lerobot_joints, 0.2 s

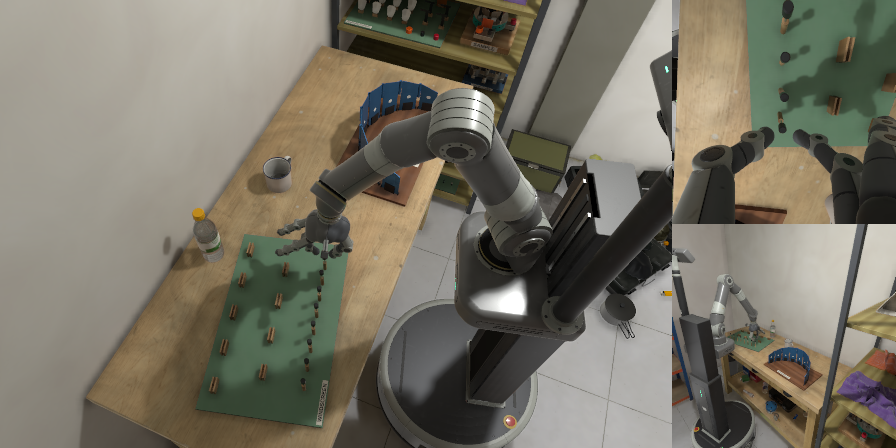R joints -21 25 -25 126 16 32 -32, 506 -14 111, 9 0 -100, 100 2 9, 24, tips 0 -25 175, 30 117 163, 0 22 178, -30 124 157. Torso joints 859. Base. Camera 361 697 1338, 9 -55 -83, -99 -15 0
{"j1.pos": -20.7, "j2.pos": 25.3, "j3.pos": -25.3, "j4.pos": 126.4, "j5.pos": 16.0, "j6.pos": 31.6, "j7.pos": -32.2, "grip.pos": 16, "thumb_x.pos": 0.0, "thumb_y.pos": -25.3, "thumb_z.pos": 175.5, "index_x.pos": 30.3, "index_y.pos": 117.3, "index_z.pos": 163.4, "middle_x.pos": 0.0, "middle_y.pos": 22.4, "middle_z.pos": 178.2, "ring_x.pos": -30.3, "ring_y.pos": 124.4, "ring_z.pos": 157.0, "t1.pos": 859.4, "forward.pos": 0.0, "left.pos": 0.0, "turn_left.pos": 0.0}

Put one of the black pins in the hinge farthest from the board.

{"j1.pos": -19.1, "j2.pos": 27.3, "j3.pos": -23.3, "j4.pos": 126.7, "j5.pos": 18.6, "j6.pos": 28.9, "j7.pos": -33.0, "grip.pos": 10, "thumb_x.pos": 0.0, "thumb_y.pos": -21.8, "thumb_z.pos": 175.5, "index_x.pos": 30.3, "index_y.pos": 124.4, "index_z.pos": 156.8, "middle_x.pos": 0.0, "middle_y.pos": 18.0, "middle_z.pos": 178.2, "ring_x.pos": -30.3, "ring_y.pos": 124.4, "ring_z.pos": 156.9, "t1.pos": 859.4, "forward.pos": 0.0, "left.pos": 0.0, "turn_left.pos": 0.0}
